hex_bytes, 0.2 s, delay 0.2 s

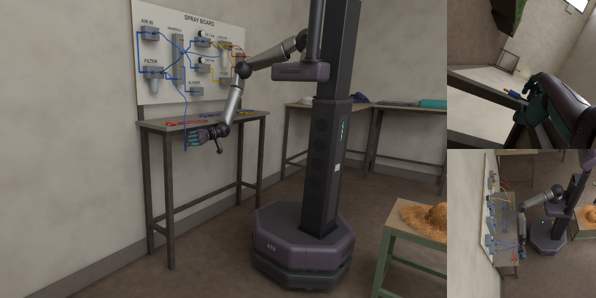R -188 307 1246, -98 19 -10, 8 -9 -99, 13, tips 17 28 107, 17 67 107, 6 44 74, -10 40 66, -21 39 59. Base. Camera 996, 0 25 97, 100 -2 0

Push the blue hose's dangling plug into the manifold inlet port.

800800800800800800EFF80081A8008007E2800800800800800800800800800800800800800
